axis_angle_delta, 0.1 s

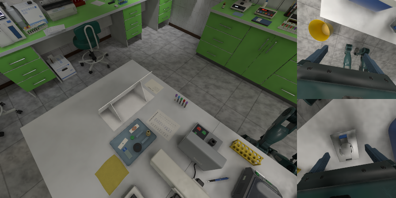R 569 -79 55, -1 0 -100, 40 92 0, 110. L 399 238 263, 0 0 -100, 0 -100 0, 110. Base. Camera 1011 -797 860, -43 -34 -84, -63 77 1

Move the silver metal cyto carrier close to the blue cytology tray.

right position: 0.0 0.0 -2.4; rotation: 0.20 -0.60 -0.77 0.1
base: 0.0 0.0 0.0
